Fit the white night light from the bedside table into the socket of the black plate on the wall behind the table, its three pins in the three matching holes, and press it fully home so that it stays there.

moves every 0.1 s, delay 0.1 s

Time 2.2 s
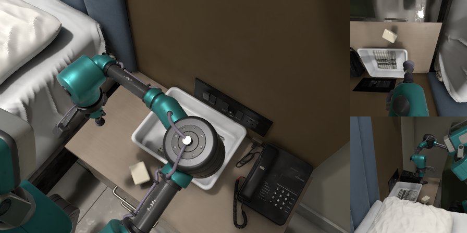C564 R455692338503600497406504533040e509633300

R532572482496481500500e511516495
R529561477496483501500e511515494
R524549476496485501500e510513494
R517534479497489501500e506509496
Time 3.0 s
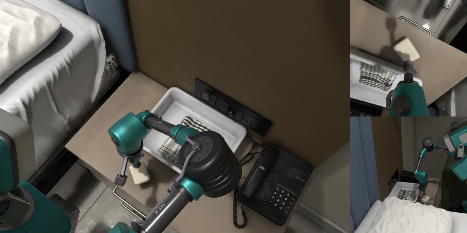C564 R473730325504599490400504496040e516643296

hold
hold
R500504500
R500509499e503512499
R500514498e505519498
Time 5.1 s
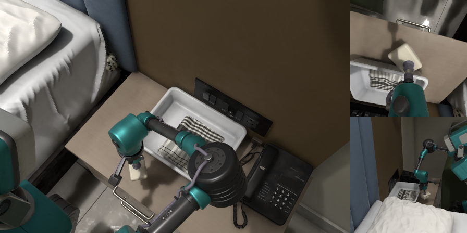C564 R473728324504599490402505518000e520649293

R500478500500514499500
R500483500500511499500
R500489500500507499500
R500494500
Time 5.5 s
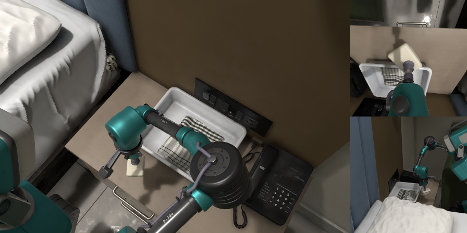C564 R473720324504599490407508536000e521643291

hold
hold
hold
R500500500501517498500e497496502
R500500500502535497500
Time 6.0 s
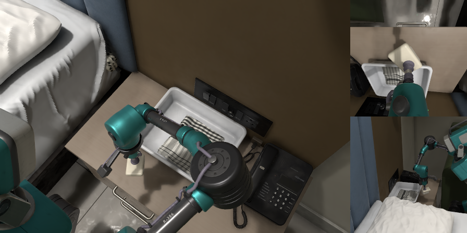C564 R473719323504599490408508538000e521642291

R500500500502544496500
R500500500502550495500e498494501
R500500501502553494500
R500500500502553495500
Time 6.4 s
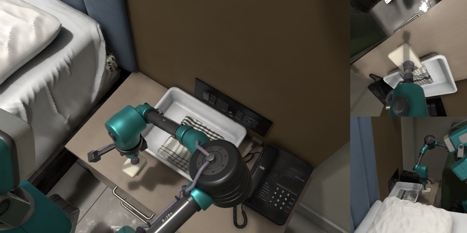C564 R473719324504599490450511586000e520640291

R500500500502552495500
R500500500502552495500e500502500
R500500500503553494500
R500500500502552494500
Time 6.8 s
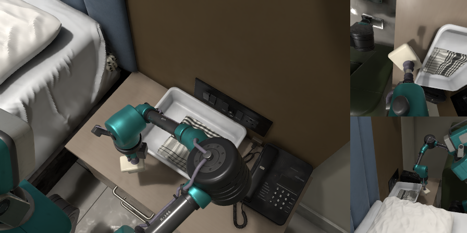C564 R473719324504599489528509596000e520639291

R500500500502547495500
R501499500502539497500
R505498501503525502500
R512497503505512506500
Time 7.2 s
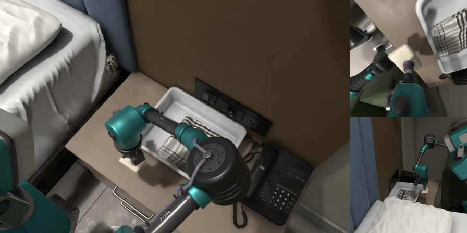C564 R473719324503599490584502554000e520639291

R518496505507507510500
R521496505509507513500
R523496505510508513500
R524496505511509513500e520509460
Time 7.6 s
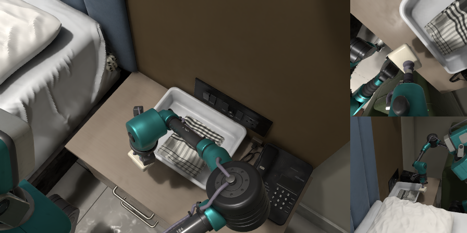C564 R480717325488599501591510541000e529641279

R525497505511509513500e516512462
R525498505511509512500
R525499505512510511500
R525500505512510511500
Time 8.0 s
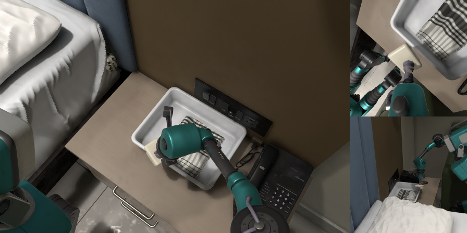C564 R491716328471593520593522530000e536647261

R525500505512511510500
R525501505512511509500
R524501504512512509500
R524501504512512508500
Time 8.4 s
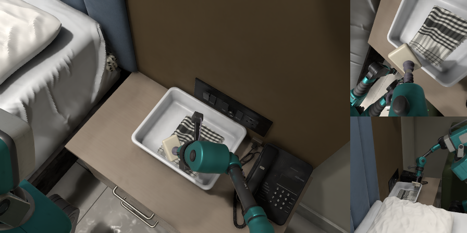C564 R502716330462583542593532520000e539655247

R525501505512513507500
R525502505511514506500
R524503504510515505500
R524503505510516504500
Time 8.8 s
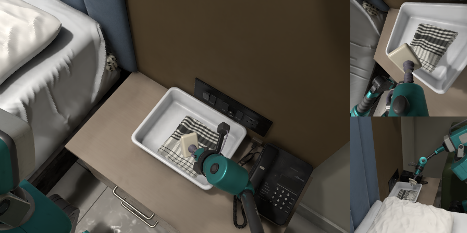C564 R514716332465569563591540508000e538662237

R523503505509516502500
R523503505508517501500
R521503505507518499500
R520503505507518498500
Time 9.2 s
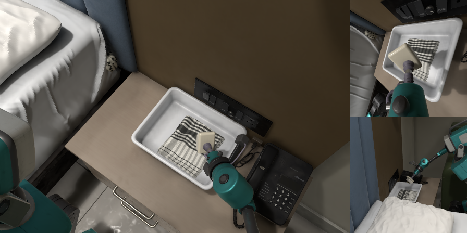C564 R524718334480558579590543491000e536667232

R519502506507517496500
R519504505506516494500e503491510
R518504504507516493500
R518504504508516492500
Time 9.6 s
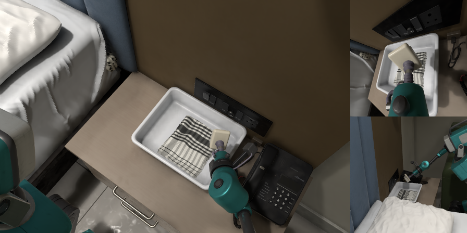C564 R533719336505550587587540472000e537665234

R516503505509514492500
R515504505510514492500
R514504505511514492500
R513503506511513492500
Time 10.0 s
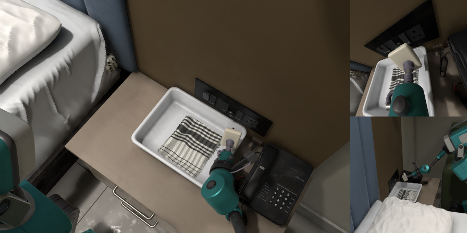C564 R540721338531535588583535457000e537668238

R512503506512512492500
R510503506513511492500
R507503505512510493500
R506503505510508495500
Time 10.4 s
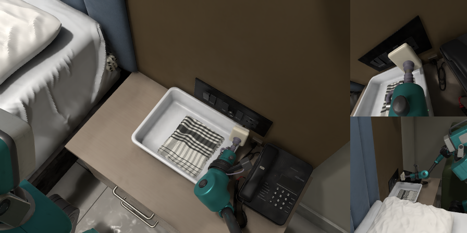C564 R546722341550514585579533448000e535676245

R504502504507506496500e496508513
R502501502505504497500
R502500502
R502500503
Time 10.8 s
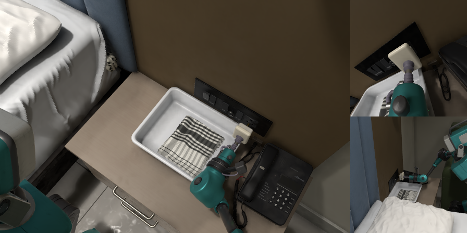C564 R548723342559501581576535445000e533681250

R502500503
R501500502
hold
hold
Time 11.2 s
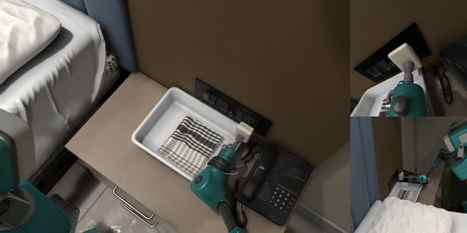C564 R548723343559500581576535445000e533681251

R501500502
R502499504500499499500
R502499504
R503500503
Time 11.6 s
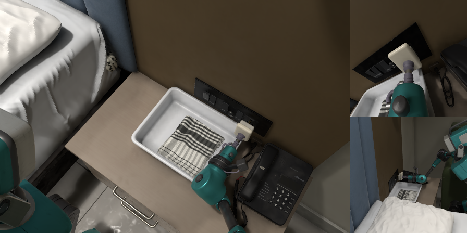C564 R549723344558500581576534445000e533681252

R503500504
R503499504
R503500505
R504500505
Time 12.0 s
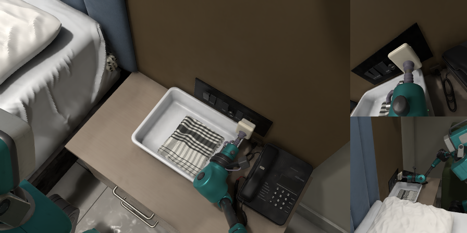C564 R550723346558500581576534445000e533681253

hold
hold
hold
R503499505
R505498507
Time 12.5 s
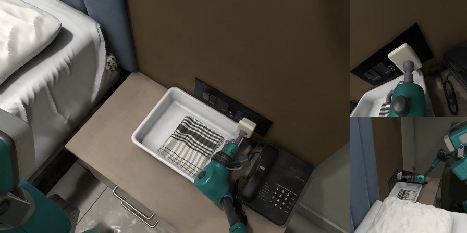C564 R551723347558500581576534445000e533681254

R506498508
R507498510
R507498511
R507497511
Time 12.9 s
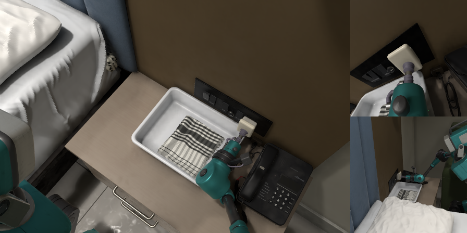C564 R552723348558500581576534445000e532681255

R507497510
R507496510501500500500
hold
R506496508
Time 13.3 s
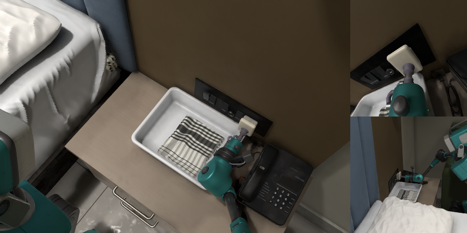C564 R553723350558500581577534445000e532682256

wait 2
R504497505
R502499503
R500500501
R499500499500500500530
R499501498
hold
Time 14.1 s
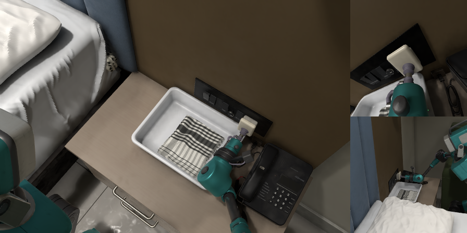C564 R553723350558500581576534445000e532682256

hold
hold
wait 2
R500500500
R499500499
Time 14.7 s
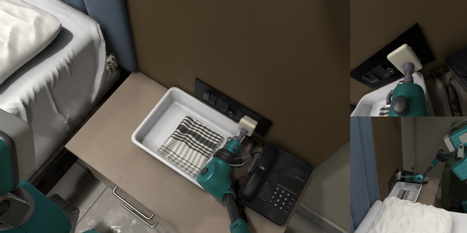C564 R552723349558500581577534445040e532682255

R497500495
R493499491e502497494
R489497484e503495489
R485494479e504495483
